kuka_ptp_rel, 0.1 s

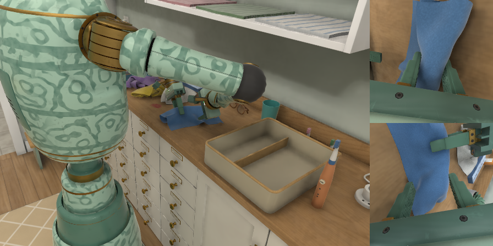R joints 79 41 -110 98 -72 21 -145, 461 -58 79, 15 75 -64, 12 63 77, 56. L joints 67 32 -94 86 116 -53 43, 438 44 27, -11 -61 -79, 14 77 -62, 33. Torso joints 386. Base. Camera -200 -851 600, 52 70 -49, 81 -58 3

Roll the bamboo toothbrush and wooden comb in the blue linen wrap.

R: PTP_REL {A1 -0.23, A2 -1.41, A3 -0.34, A4 -0.80, A5 -0.44, A6 -1.38, A7 1.74}
R: GRIP(54.8)
L: GRIP(29.0)
